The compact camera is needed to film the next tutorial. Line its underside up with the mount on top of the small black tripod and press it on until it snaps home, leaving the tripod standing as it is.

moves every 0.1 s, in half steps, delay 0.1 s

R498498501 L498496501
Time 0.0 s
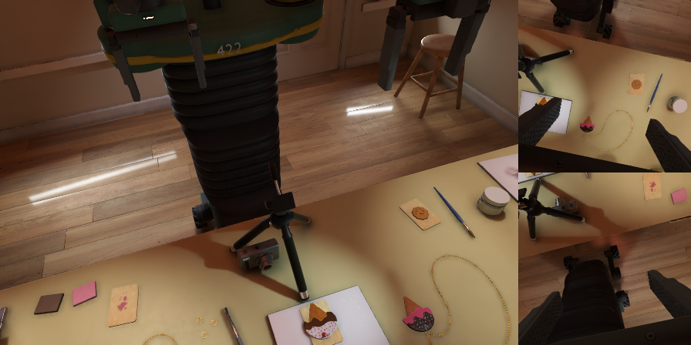C545 R456581386500600500404500472110e426469444 L562573372500600500596500528110e531481440

R498506488506508500500
R498516470513522502500
R497536453522534505500
R498558442529544504500 L500500500
R498574442534550500500
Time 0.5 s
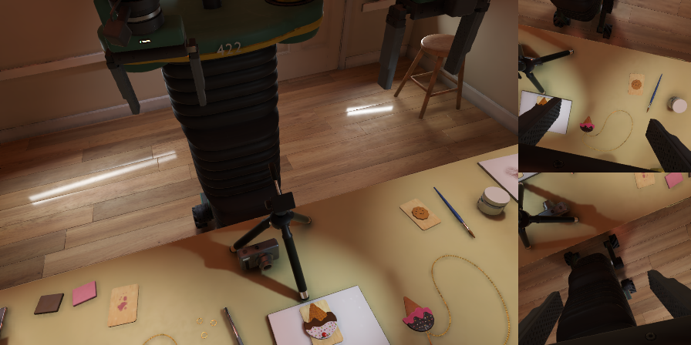C545 R456587379499599513400500491110e431472432 L562573372500600500596500528110e531481440

R499578446533552496500
R497578450530554493500
R500578453531554490500
R503580453531552487500
R506582451528552484500 L497496503
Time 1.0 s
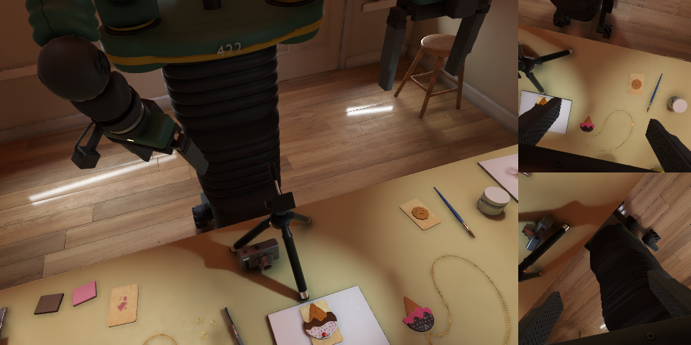C545 R456609364517590541408499539110e434493397 L562573372500600500596500528110e531481440

R508584451526554481500
R511582451525554477500
R513582453522554473500
R514582454519554473500
R518584456518554472500
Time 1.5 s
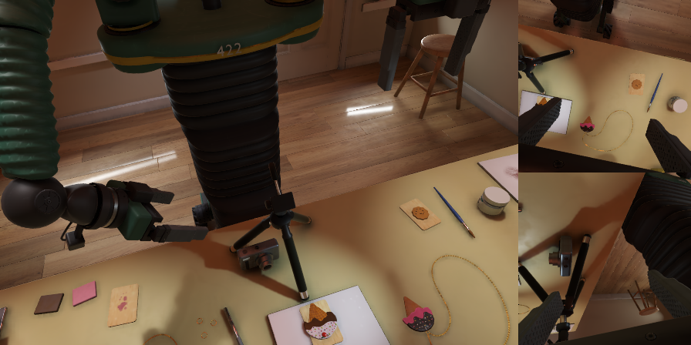C545 R459632351554571545437499577110e422525378 L561573372500600500596500528110e531480441

R521584456514554470500
R521574466508542475500
R519558482502524487500
R515534493499510496500
R510510499
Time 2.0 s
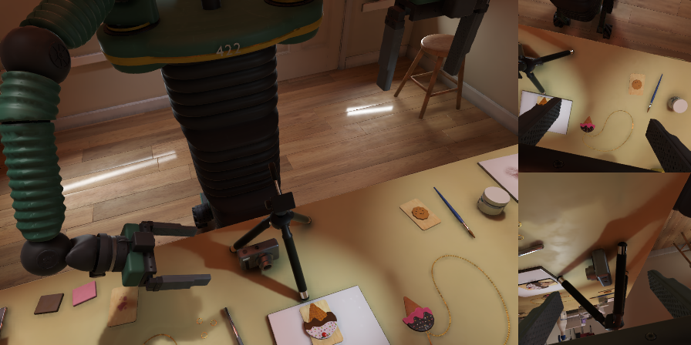C545 R463652342579554529466499594110e411555376 L561573372500600500596500528110e531480441

R504498502
hold
hold
hold
hold
R501494504
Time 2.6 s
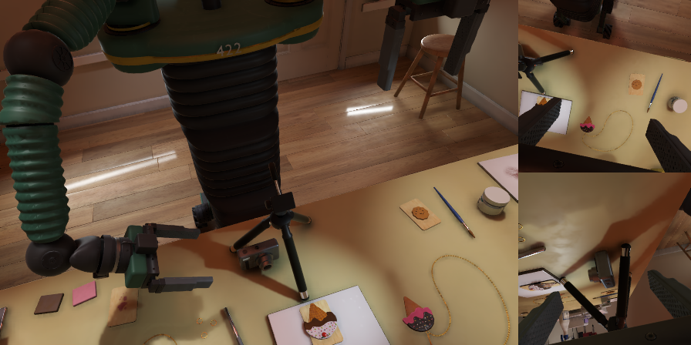C545 R464653342579555528467500594110e411557376 L561573372500600500596500528110e531481440

hold
R500494503
hold
hold
R526514509502500496460
R551530517504500492460
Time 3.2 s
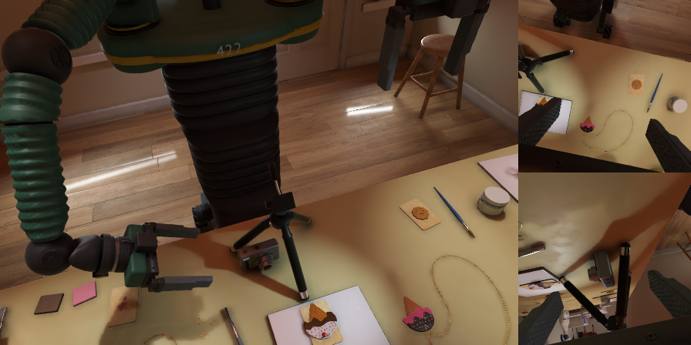C545 R464652342579555528467500594110e411556376 L561573372500600500596500528110e531481440

R561536522503502495460
R558532522500502497460
R548528520498500501462
R539520515498500501500
R527512511
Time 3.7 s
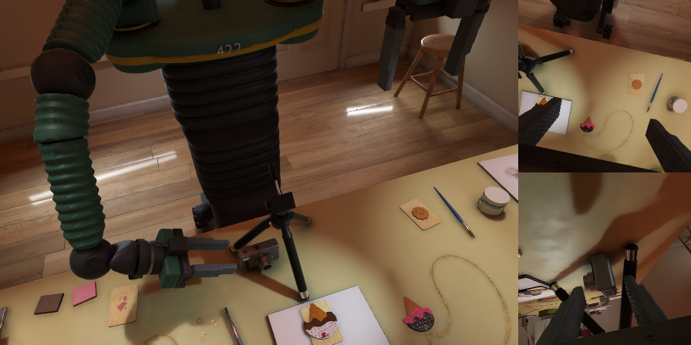C545 R478661347581551529467500594044e417566377 L561573372500600500596500528110e531481440

R516508507
R510504505
R507500505
hold
hold
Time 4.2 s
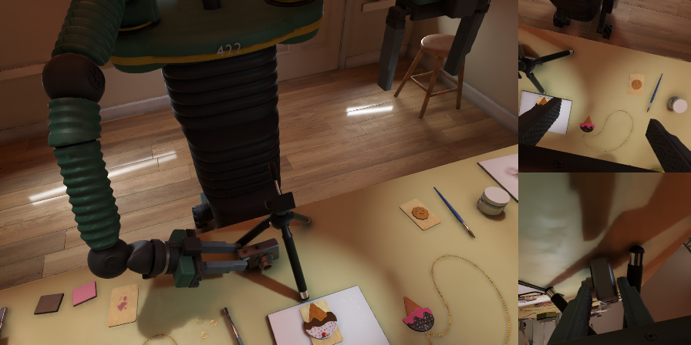C545 R482664348581551528467500594035e420568378 L561573372500600500596500528110e531481440

hold
R500498503500500500465
hold
R500496503
hold
hold
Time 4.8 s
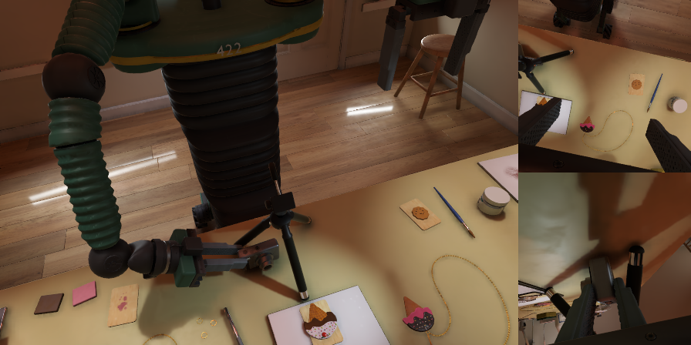C545 R483664349581551528467500594025e420568378 L561573372500600500596500528110e531481440

hold
R489494496
R473494489
R453494482500504500500
R437496478500508500500
R427496478499514498500
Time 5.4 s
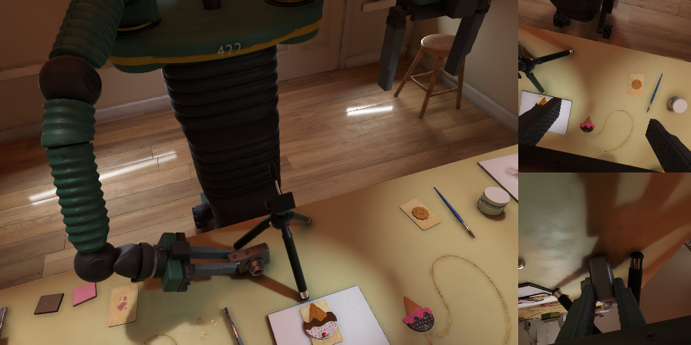C545 R475664345581552527469500595025e417569378 L562573372500600500596500528110e531481440

R425496482499520498500
R426496489500520500500
R427496494500518500500
R442496497500512500500
R459496498
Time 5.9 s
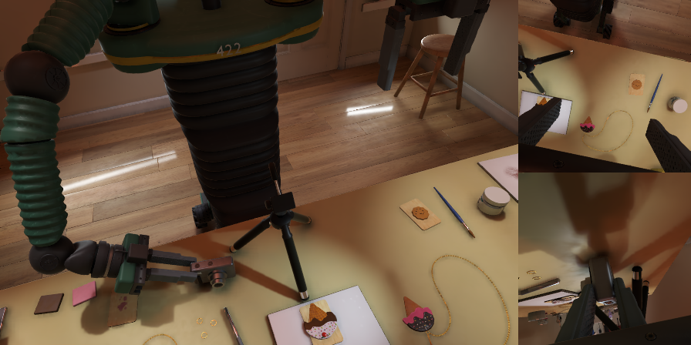C545 R455664341585551513485500599025e403567380 L561573372500600500596500528110e531481440

R482498500
R496498501
R501498502
R503498503500502500500
hold
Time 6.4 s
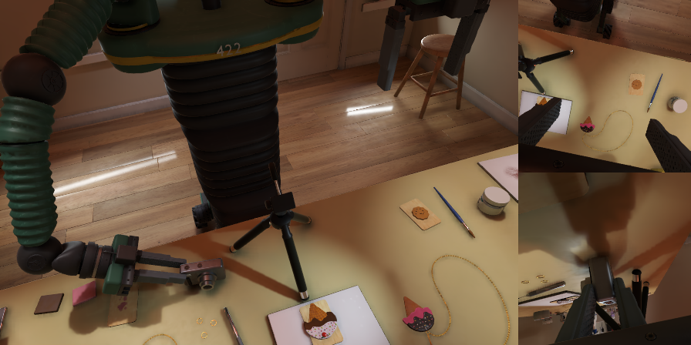C545 R451664340585551512486500599025e401568381 L561573372500600500596500528110e531481440

hold
R500498503500500500523
hold
hold
hold
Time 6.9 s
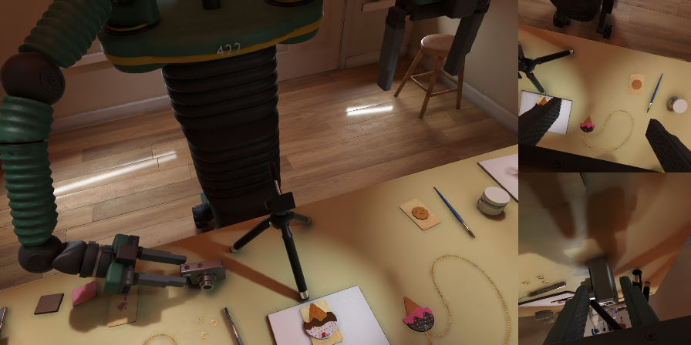C545 R451665341585551511487500599047e400568381 L561573372500600500596500528110e531481440

R503496503
Re515504496
hold
R498492501500500500540e519502495 L500500503498498501500
R482478500500500500540 L485504504494486505500
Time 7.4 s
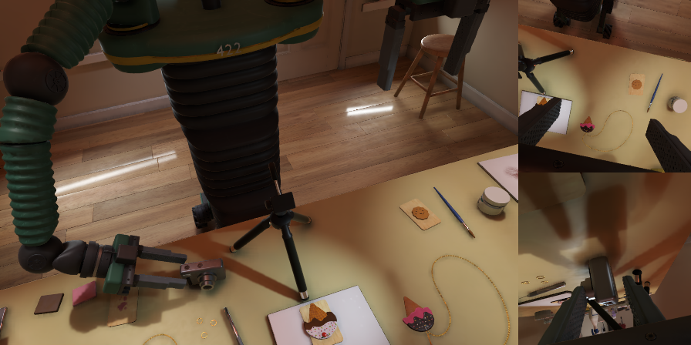C545 R451664341585551511487500599048e402568380 L561573372500600500596500528110e531480440

R469460500500500500540 L470508505485472510500
R484442516500500500540 L458518506480458517500
R510428536498498501530 L452528509477448522500
R528424549500494506500 L454536507476444528500
R533430551499486514500 L457538505476444531500
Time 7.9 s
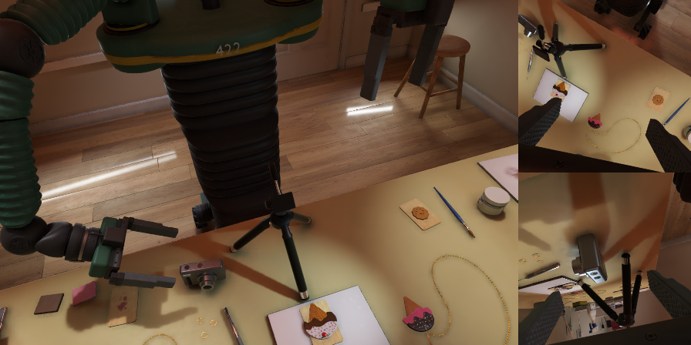C545 R449652345585552511486500599110e401553378 L551579373489598483579519558110e529477447

R526448543493472529500 L460540505479446534500
R515464537488458544500 L460542505481448537500
R509472532483452551500 L461542504482450541500
R506474529479450552500 L463542505485450544500
R505472527473450549500 L464542507486452546500
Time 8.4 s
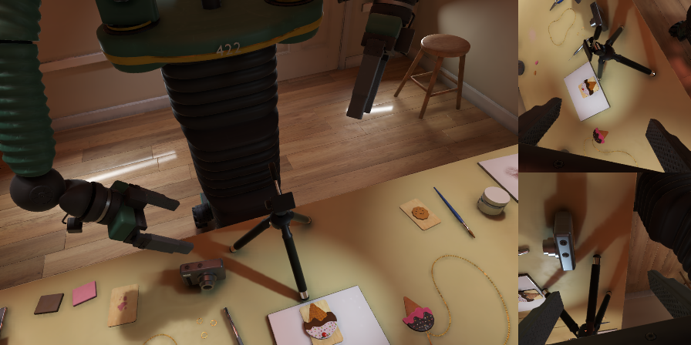C545 R453641354556578526457501590110e418523378 L540591373473586457531550580110e533475451

R506472526469450547500 L463542505487456547500
R509478526464450544500 L464540504490458550500
R514486522460450542500 L463540503490460553500
R513506512456452537500 L464540501491462555500e568564453
R511526501455452533500 L466540500492464556500
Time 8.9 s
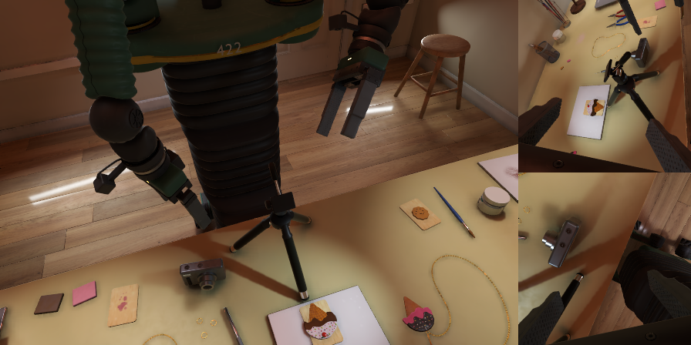C545 R456636361510599511421501562110e444503392 L530603374459565436472558577110e548483445

R506536492451452528500 L465540498494468558500
R503538485448450523500 L465540498495470559500
R503538479446450520500 L463542500496474561500
R503538479445452515500 L463542500496478561500
R506536479444452508500 L465540498498482562500
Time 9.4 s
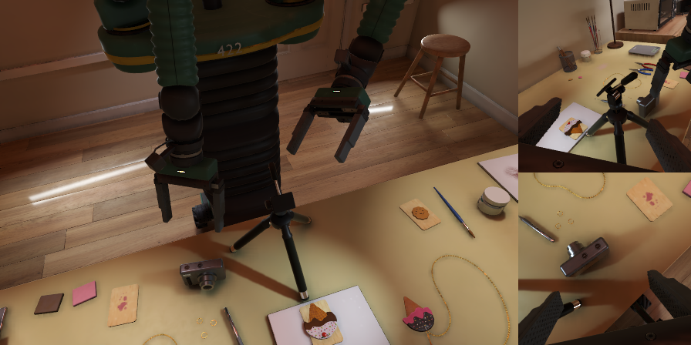C545 R457646357493594466402500521110e464505401 L521615374451537422427530561110e568509434

R509532479444452502500e536596475 L466540494499486561500
R508526485455460499500e524596472 L468536490499490543500
R506518492466472497500e516580479 L474530488501496520500
R503508497480484498500e509548489 L484516493
L493504501500500500500
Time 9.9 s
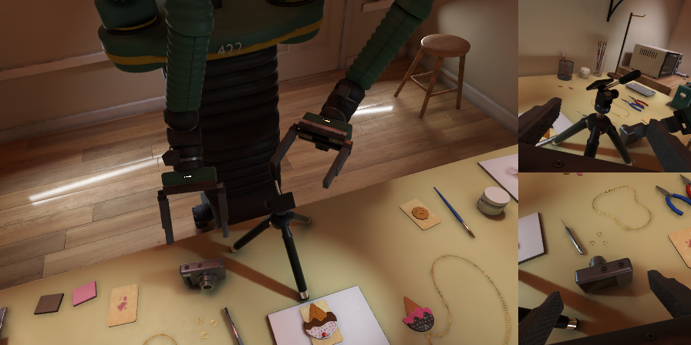C545 R459653353509573433401500487110e472526396 L514625371448517416415500553110e578540432

R500498503499500498500
hold
L498498501
hold
R497498500 L496496501
R494500500
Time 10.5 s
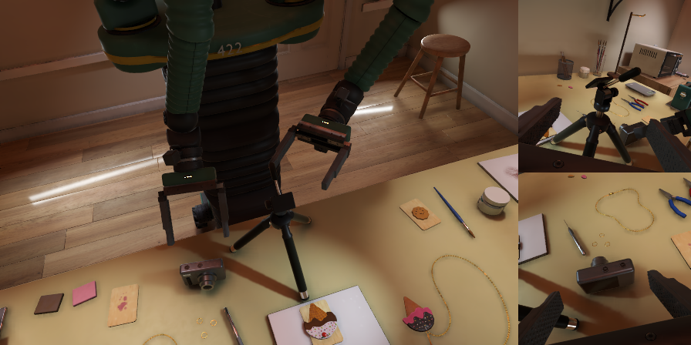C545 R460654353509572431401500486110e472529396 L514626371448517416415500553110e578541431

hold
hold
hold
R502518480499498498500 L484512474500500500460
R505540459 L469526445500500500460
R505552446500498500500 L458530431500500500462
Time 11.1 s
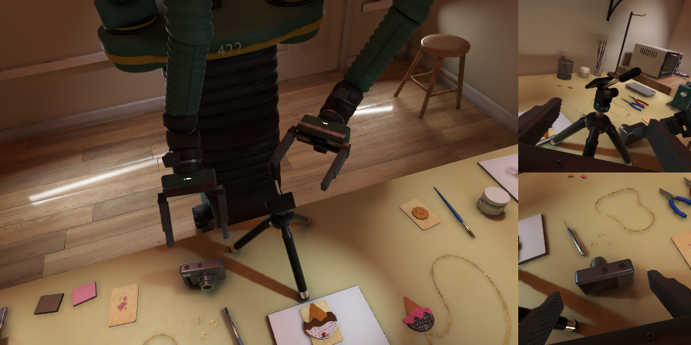C545 R459655351510572431401500486110e472531394 L513626369448517416415500553104e577542430

R505554446 L456526432
R504546455 L464516444
R504532468 L471510459499500498484
R502518480 L482504476
R502508490 L490500488
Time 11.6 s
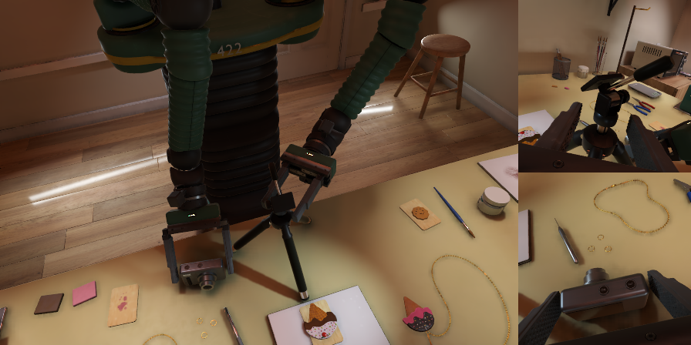C545 R461669338510572431401500485110e469543390 L503633353448517417415500553052e569551422

R500502497 L495498497
L497498500
hold
R498496501500500500460 L498496501500500500460
R498496501500500500460 L498496501500500500460
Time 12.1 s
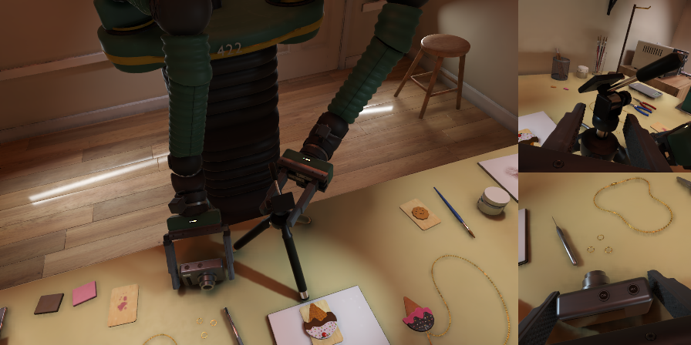C545 R461671337511572431401500485110e468545390 L502634351448517416415500553050e568551421

R498498501500500500460 L498496501500500500460
R498498501500500500490 L497498503500500500470
R498498501500500500490
R498498501500500500490
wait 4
R501470502
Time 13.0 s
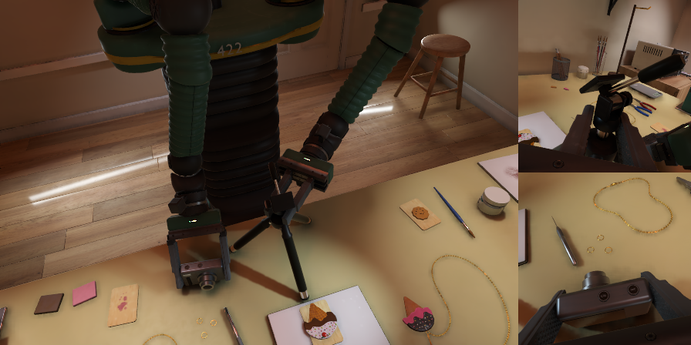C545 R461670337510572431401500485093e468545390 L502634351448517416415500553029e568551421

R506438500
R513410497
R520396493500500500500
R529398491511498501500
R536406493524496503500
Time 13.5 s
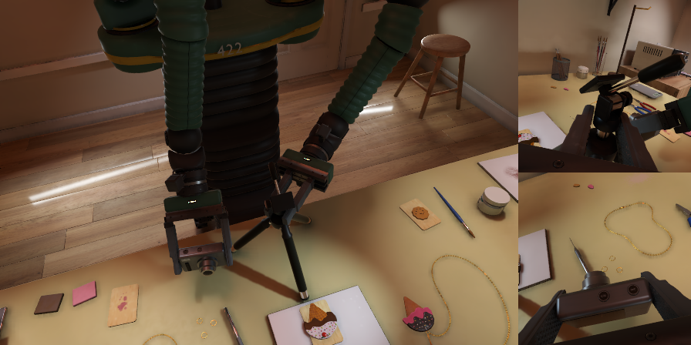C545 R465651336511573433401500485093e469528393 L502634351448516416415500553029e568551422

R540412495532494507500
R546416495536492506500
R550418497538492507500
R554420496538492507500
R560424497538492507500
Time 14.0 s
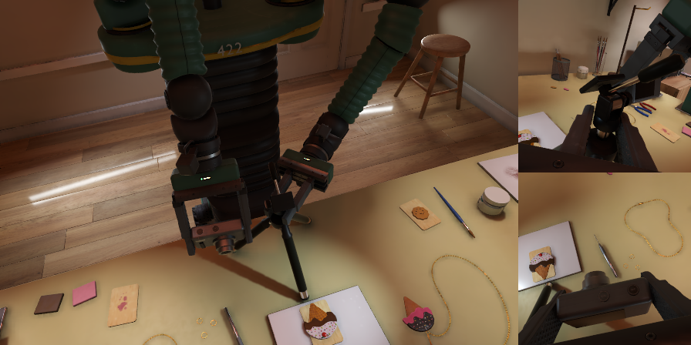C545 R478629334509591459402500479093e460502401 L502634351448516416415500553029e568552422

R566430497538492507500
R574438501537492510500
R578448505537492510500
R583472514536492509500
R581494521533494509500
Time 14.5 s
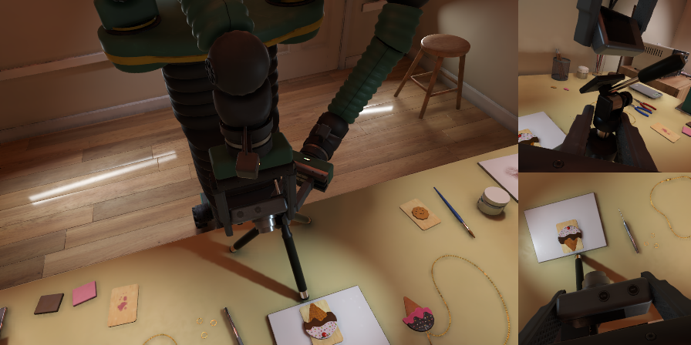C545 R497613334502600493404500472093e461504400 L502634351448517416415500553029e568551422

R561514522521496506500
R535524520508498501500
R514516514502500499500
hold
hold
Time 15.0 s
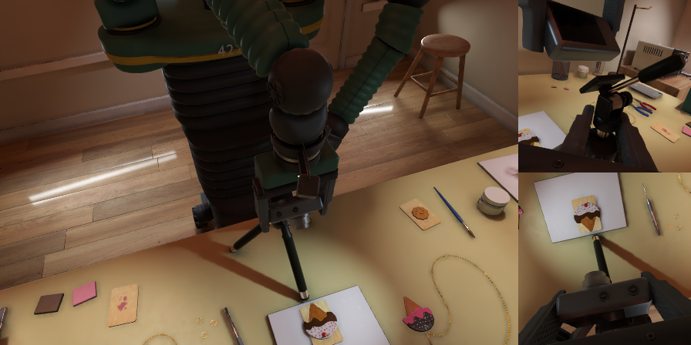C545 R510618339498600506405500470093e468521395 L502634351448517416415500553029e568551421

hold
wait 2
R495496504
hold
hold
R497494503
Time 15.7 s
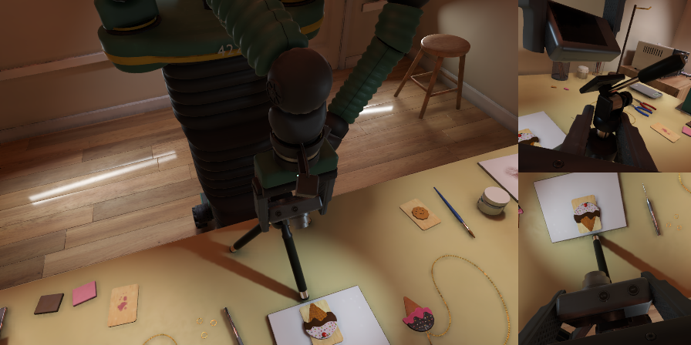C545 R509618339498600506405500470093e468521395 L502634351448517416415500553029e568551422

hold
hold
R493506514
R491516526502502499500
R491516526
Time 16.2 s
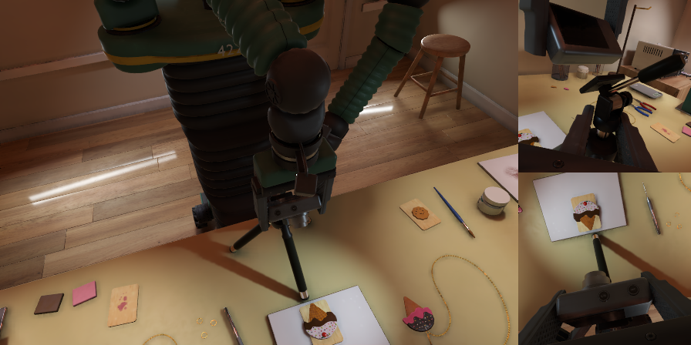C545 R509619340498600506405500470093e468520395 L502634351448517416415500553029e568551422

R493510519
R493510516
R493510516
R493510516
R491514521
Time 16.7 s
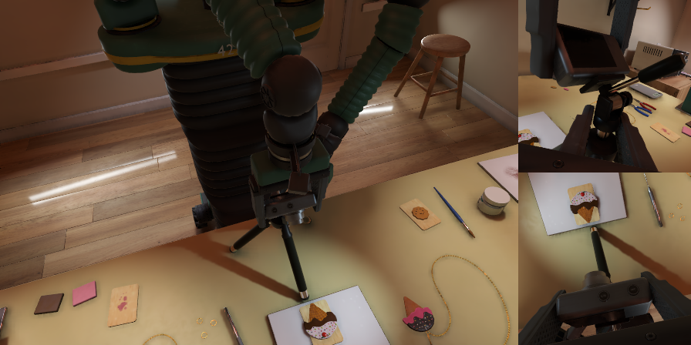C545 R508622344499600506404501470093e468517397 L502634351448516416415500553029e568551422

R492520522
R491524523
hold
R493524519
R495516512
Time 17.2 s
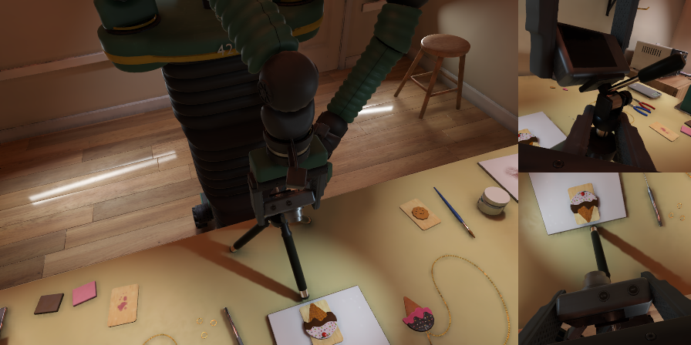C545 R507622345499600505405501470093e468515398 L501634352448516416415501553028e568552422

R497508503
R499500498
R499494496
R499492496
hold
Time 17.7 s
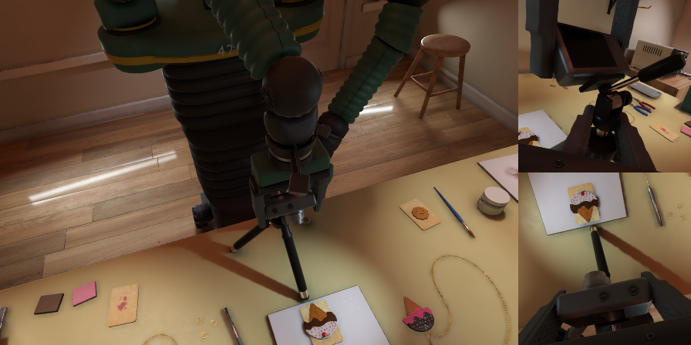C545 R508622344499600507404501470093e468517397 L502634351447517417415499553028e568551422

R497490500
hold
hold
R497494503
R495496504500500500516 L497496503499500498528
hold
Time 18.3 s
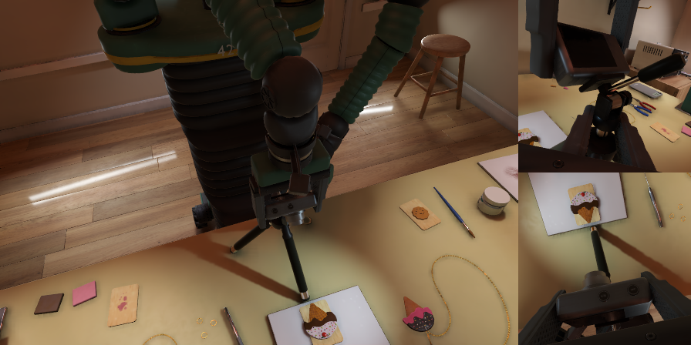C545 R508622344499600506405501470093e468517397 L502634351448517417415499553028e568551421

R495498504 L497496503
hold
hold
hold
R497494503 L500496503500500500510
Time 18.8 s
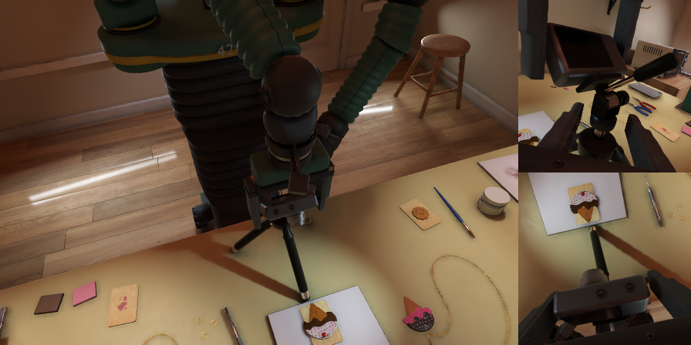C545 R508622344499600506405501470109e468517397 L502634351448517416415500553056e568551421

R497482505 L506494513
R495464507 L515490530
R495436510 L531484555
R495412512 L545476578
R493400514 L551468588
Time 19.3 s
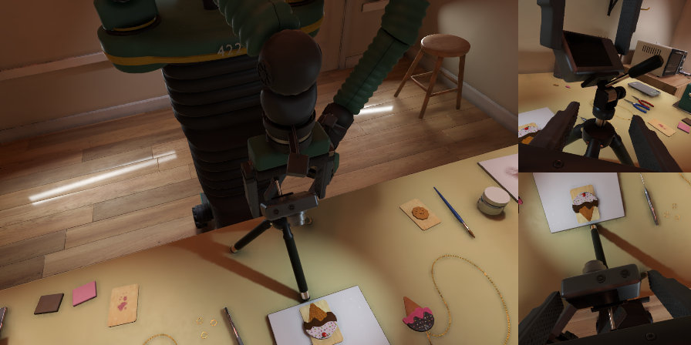C545 R507612345499600506405501470109e467512399 L507632360448517416415500553066e572549425

R493404514 L549464587
R493422511 L540468569e526462533
R492442506 L528474549e515474524
R494468502 L512484527e506484510
L501492507500500500500e501498504
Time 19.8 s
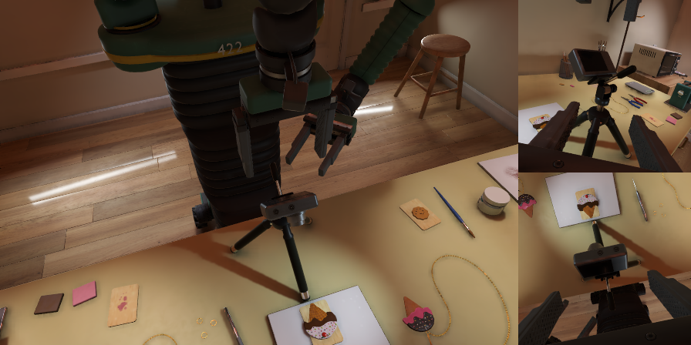C545 R506592348499600506405501470109e463501404 L519624378448517416415500553066e580539435

hold
L498498501
hold
hold
hold
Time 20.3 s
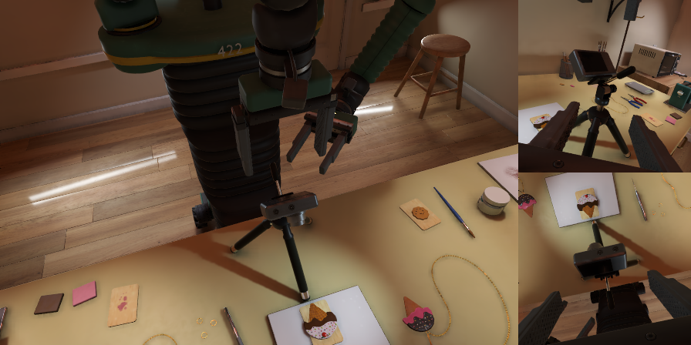C545 R506592348499600506405501470109e463501404 L518624378448517416415500553066e580539436

hold
hold
hold
hold
hold
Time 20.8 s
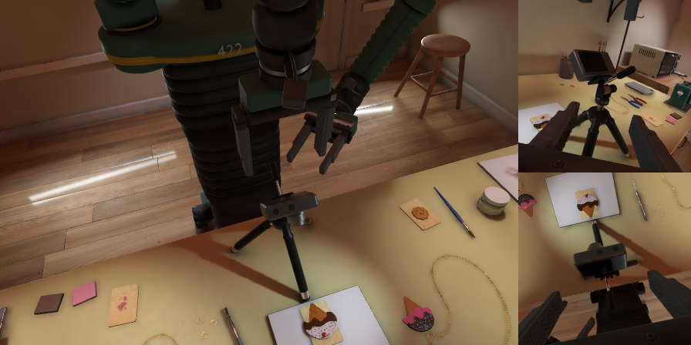C545 R507592348499600506405501470109e463501404 L519624378448517416415500553066e580539436

hold
hold
hold
hold
hold
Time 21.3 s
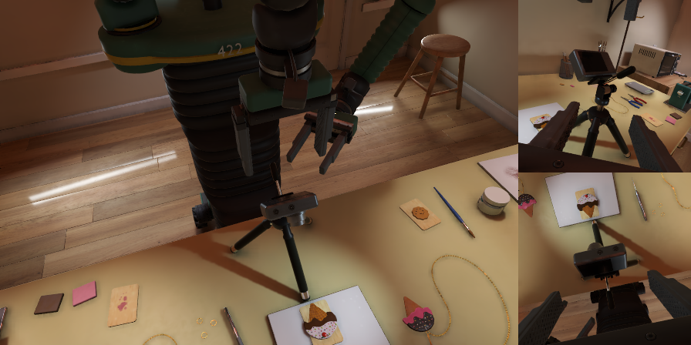C545 R507592348499600506405501470109e463501404 L519624378448517416415500553066e580539436

done
